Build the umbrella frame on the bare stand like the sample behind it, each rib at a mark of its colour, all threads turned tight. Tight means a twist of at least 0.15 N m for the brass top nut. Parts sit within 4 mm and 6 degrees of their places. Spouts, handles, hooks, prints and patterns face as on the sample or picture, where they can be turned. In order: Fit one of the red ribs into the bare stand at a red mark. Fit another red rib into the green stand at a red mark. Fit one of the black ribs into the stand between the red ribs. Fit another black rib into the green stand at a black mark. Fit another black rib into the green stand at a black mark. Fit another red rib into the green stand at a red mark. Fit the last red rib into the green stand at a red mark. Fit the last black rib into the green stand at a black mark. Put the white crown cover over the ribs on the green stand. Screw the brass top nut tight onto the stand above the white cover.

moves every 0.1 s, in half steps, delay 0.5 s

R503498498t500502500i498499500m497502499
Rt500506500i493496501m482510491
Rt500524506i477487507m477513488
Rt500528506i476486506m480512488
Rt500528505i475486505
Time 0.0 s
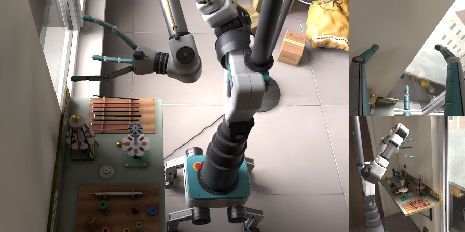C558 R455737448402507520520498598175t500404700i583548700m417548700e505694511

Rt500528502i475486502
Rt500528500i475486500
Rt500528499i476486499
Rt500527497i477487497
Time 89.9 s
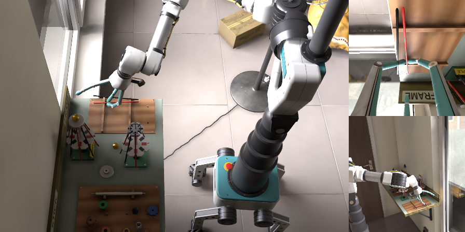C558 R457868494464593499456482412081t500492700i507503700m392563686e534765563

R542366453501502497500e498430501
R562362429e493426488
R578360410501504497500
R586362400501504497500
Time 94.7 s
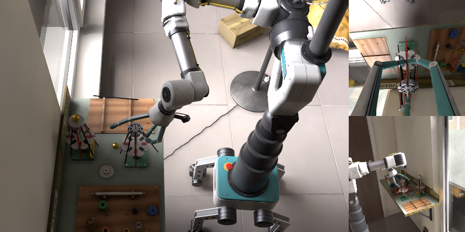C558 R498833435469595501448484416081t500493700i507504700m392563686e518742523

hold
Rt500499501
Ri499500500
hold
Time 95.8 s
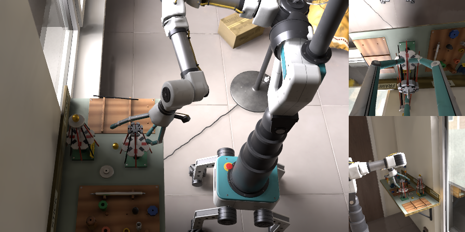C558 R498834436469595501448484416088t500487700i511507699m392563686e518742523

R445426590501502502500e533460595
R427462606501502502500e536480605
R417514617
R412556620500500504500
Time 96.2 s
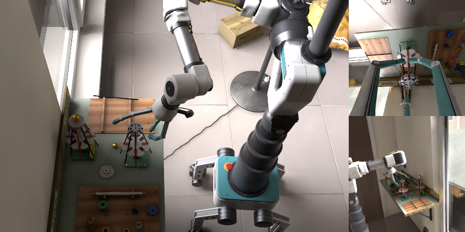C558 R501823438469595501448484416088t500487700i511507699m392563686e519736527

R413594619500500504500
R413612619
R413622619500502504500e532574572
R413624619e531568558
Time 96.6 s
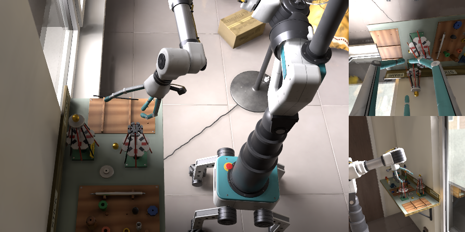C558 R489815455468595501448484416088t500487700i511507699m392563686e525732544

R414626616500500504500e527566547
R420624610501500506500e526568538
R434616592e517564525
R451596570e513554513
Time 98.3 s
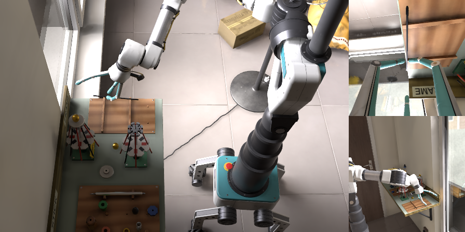C558 R456865501464593502448482416088t500487700i511507699m392563686e535761565

hold
Rt500504500i497498500
hold
Rt500504500i497498500
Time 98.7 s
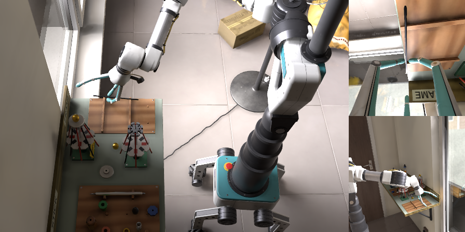C558 R456868500464593502447482417088t500487700i511507699m392563686e534762564

Rt500504500i496498500
Ri497498500
Rt500504499i496497499
Rt500504498i496496499
Rt500505498
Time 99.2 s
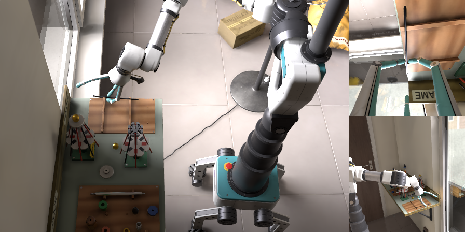C558 R456868500464593502447482417083t500490700i509505699m392563686e534762564

Rt500505498i496495498
Rt500505498i495493497
hold
hold
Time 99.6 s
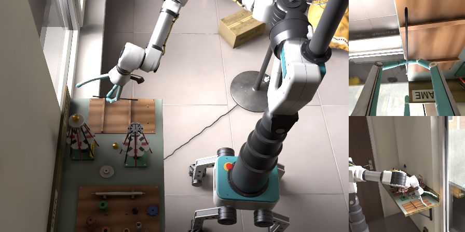C558 R456868500464593502447482417081t500493700i507505700m392563686e534762564

R502492499
R502480499
R502452499
R502424496
R508394486502502499500e504442510
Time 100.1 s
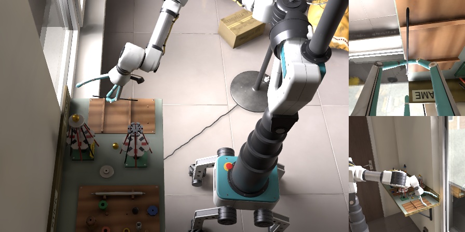C558 R456868500464593502447482417080t500494699i507505700m392563686e534762564

R515376472501506497500e498430501
R531364443500514493500e487424482
R547362417500522488500e477424463
R560360395499528487500e465426439
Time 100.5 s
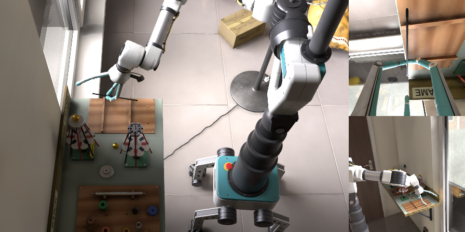C558 R456862500464593502447481417080t500494699i507505700m392563686e535759566

R567360384498532485500
R571364379498534485500
R573368378497534483500e470424413
R573386378495534484500e472430405
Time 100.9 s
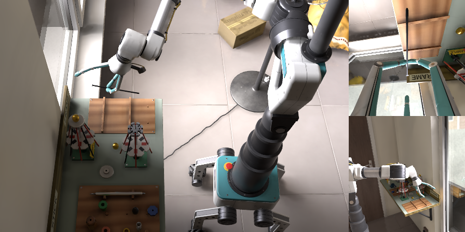C558 R460840493467594504441483421080t500494699i507505700m392563686e533747563

R573408378495534484500e476444407
R571442379493534485500e477466409
R571470379493534485500e477480406
R571488379492534486500
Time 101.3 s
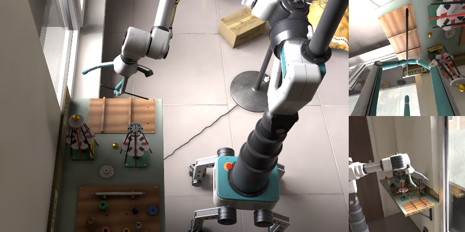C558 R472817473476597508426487434080t500494699i507505700m392563686e527734550

R571494379492534486500
R569498383490534487500
R567498391491532489500
R557498409492526491500
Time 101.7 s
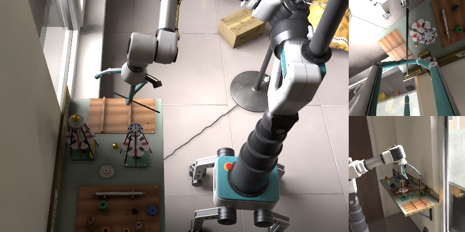C558 R485806453486599508413492451080t500494699i507505700m392563686e523726534

R544500431494518494500e498498454
R526514458495512496500
R512526478
R505534492
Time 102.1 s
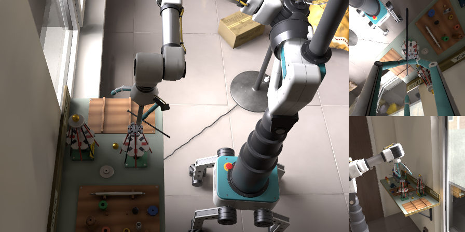C558 R496805433495600505405497470080t500494699i507505700m392563686e520726518

R503530498
R503520498
hold
hold
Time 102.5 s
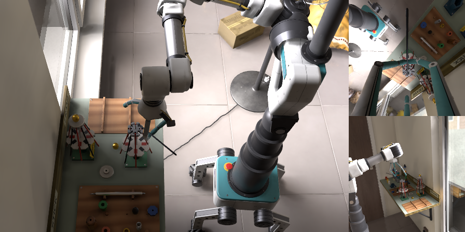C558 R502807423498600503402499478080t500494699i507505700m392563686e519727511

hold
R502498499
hold
R502500499500496500500
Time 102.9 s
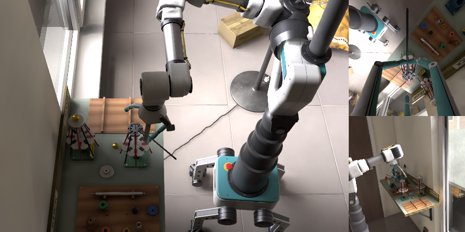C558 R502812423498600502402499478080t500494699i507505700m392563686e519729511

R500504500500488500500
R498508501500484500500
R500508500
R502510499
R503512498
R503516498
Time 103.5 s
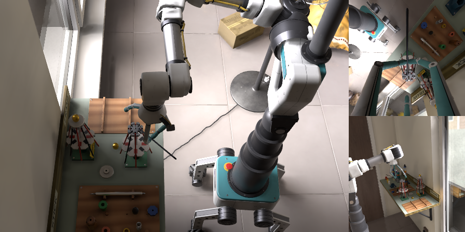C558 R502812423498600502403499476080t500494699i507505700m392563686e519729512

R502518496
R502524496
R501532497
R500540500
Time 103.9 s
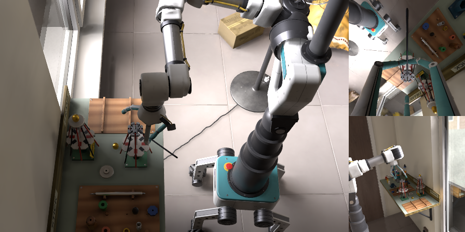C558 R502814424498600502404499471080t500494699i507505700m392563686e518731512

R497546502
R493548507
R488548512e497522507
R483546515
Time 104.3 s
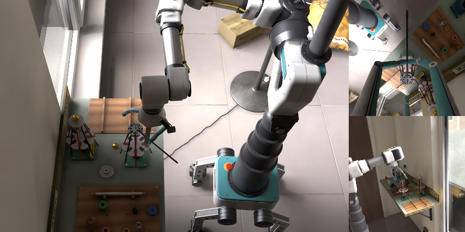C558 R502818423498600502404499471080t500494699i507505700m392563686e518733512

R479542520
R479534520
R481526519
R487514513
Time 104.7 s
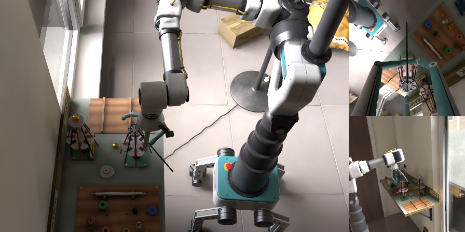C558 R500826425498600502404499471080t500494699i507505700m392563686e517738512

hold
R498502501
hold
hold
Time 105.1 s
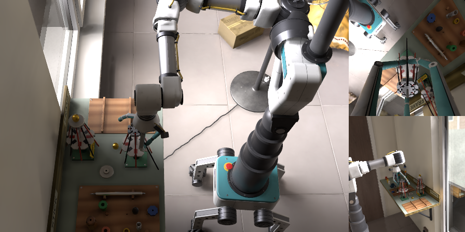C558 R497833428498600502404499471080t500494699i507505700m392563686e517741515

hold
Rt500495502i503500501m501499501
Rt500474507i521511506m507496505
Rt500448507i549527507m516491510
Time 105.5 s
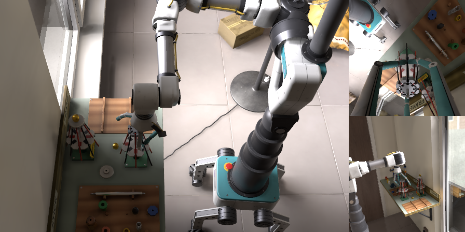C558 R496834429498600502404499471080t500494699i507505700m392563686e517741515

Rt500426500i566538500m521488512
Rt500438494i556532493m518489509
Rt500463493
hold
Ri503502499
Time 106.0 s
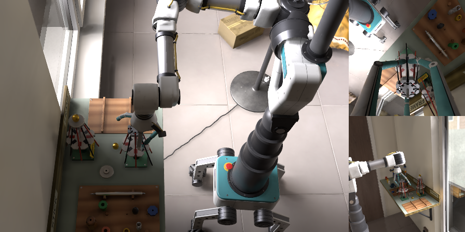C558 R496834429498600502404499471097t500477704i518511704m396561689e517742515

hold
R500494500t500505500i495497500m505497500
R497486502t500511500i490494500m510494500
R489466509t500511500i490495500m510494500
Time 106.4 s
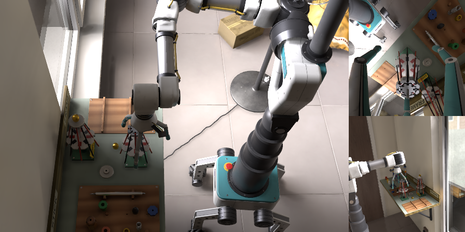C558 R496834429498600502404499471175t500405700i582547700m416548699e517742515

R480440517501502502500t500511500i491495500m510495500
R474424523500506500500t500511500i490495500m510495500
R474424523500512500500t500511500i491494500m510495500
R479442520499520498500t500511500i491495500m510494500
R487466510499526498500t500511500i491494500m510494500
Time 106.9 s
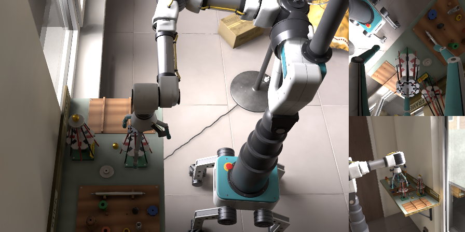C558 R495833430498600502404499471162t500412700i576544700m424543700e517741516

R495484503499530498500t500511500i491495500m510494500e503488505
R499492498499530498500t500511500i491495500m510494500
R497496495500530500500t500511500i490495500m510494500
R489498490499530498500t500511500i490494500m510494500
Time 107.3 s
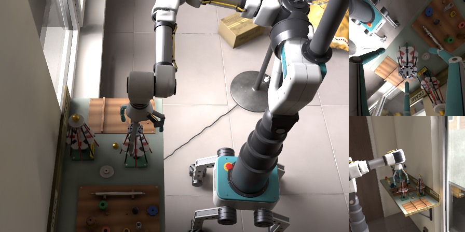C558 R491821434498600502403498475135t500426700i564537700m437537700e518735520

R469500477497528499500t500511500i490494500m510494500
R447500460497526499500t500512500i490494500m510494498
R423510444498520501500t500512490i490494495m510494488
R410524433500514500500t500512479i490494485m510494479
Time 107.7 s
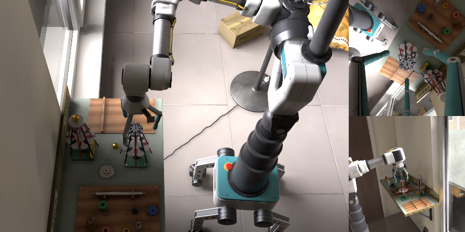C558 R489818435499600501400499492107t500441700i553531700m449530700e518733520

R405550434501508502500t500505494i490494475m510494472
R415580437t500493510i490494474m509495480e502564388
R432604450i491495483m508495489e507572404
R456618466t500498506i496498496m498501501e509576431
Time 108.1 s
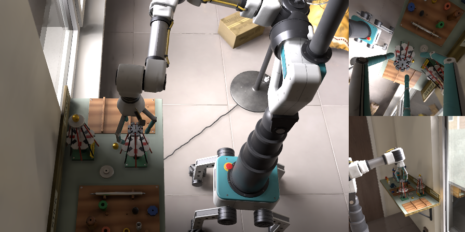C558 R483818431500600500400500509077t500455700i541523700m462522698e517735513

R477624481t500514488m502499498e508578453
R491626494t500505493i497498499m503499499e508580471
R501618497t500503490i500500497m501499498e509574476
R502608499t500503481m503498500e512568481
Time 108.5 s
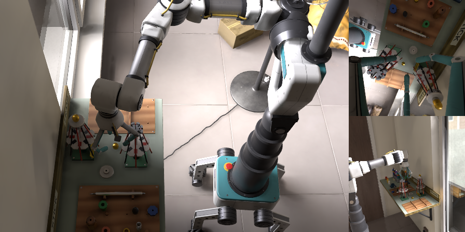C558 R468828420501600500401501514054t500457696i525515672m476514669e517745494

R503590501t500511477i498499499e512556481
R504572502t500511484e509546485
R506558506t500500501i497498499m502499499e507536493
R506554510t500507495i489494495m509495495e506534499
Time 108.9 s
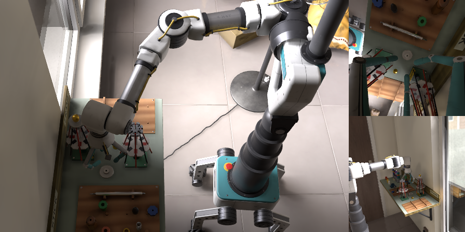C558 R463849417501600501401501514044t500464690i521512669m479512667e519758487

R506548510t500504498i499500500m500501500e506530499
R506540510m498501501
R506528506t500500501m495503503
hold
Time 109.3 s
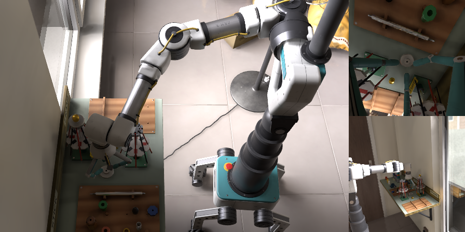C558 R463865417500600500401500513034t500474668i520511667m481511668e520766485

hold
R503498501i501500500
hold
hold
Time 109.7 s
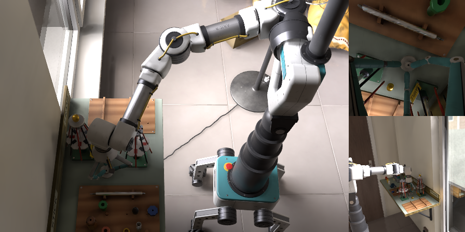C558 R464873419500600500401500514029t500478667i517510667m482510667e521771486

R502498499
R499500498
R494504499
R492506498
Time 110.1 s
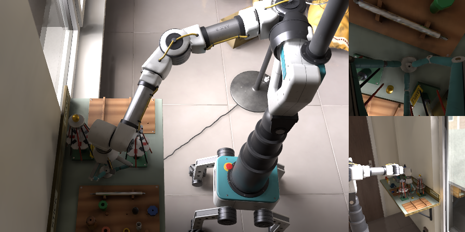C558 R464874419500600500401500514031t500478667i519511667m481511667e521771486

R493508500
R496508498
R499510498
R502510499
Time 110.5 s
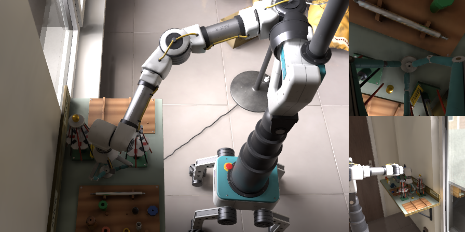C558 R464874419500600500401500514031t500478667i519511667m481511667e521771485

R503512501
R503512501
R502512499
R502512499
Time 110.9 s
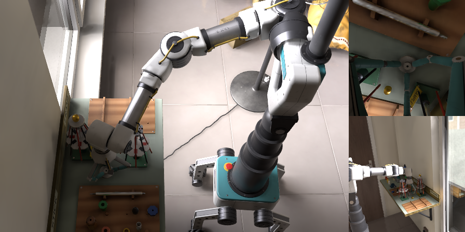C558 R462876419500600500401500514031t500478667i519511667m481511667e522773483

R503498501t500500501
R503496501
hold
hold
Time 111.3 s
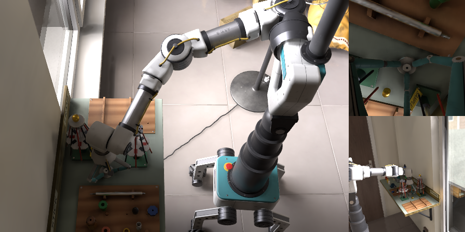C558 R462878419500600500401500513031t500478667i519511667m481511667e523775482

Rt500499501
hold
Rt500502501i498499500m502499500
R502500499t500505500i496498500m504497500
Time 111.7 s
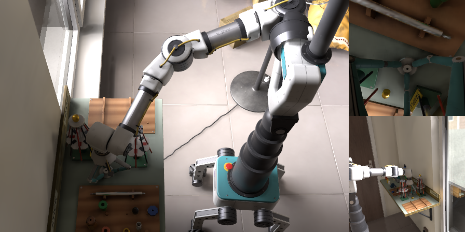C558 R462878419500600500401500513030t500479667i519511667m481511667e523775482

R502504499
Rt500505500i496498500m504497500
Rt500504500i500500501m501500500
R503502501t500504501
Rt500504501i501500500m500501500
Rt500504501
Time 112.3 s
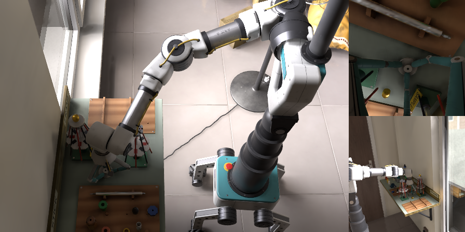C558 R462878419500600500401500514023t500483667i516509667m484509668e523775482

Rt500499501i499499500m501499500
Rt500500499i495497498m504497498
Rt500501499i493496497m506496497
R503496498t500503498i493497496m507496496
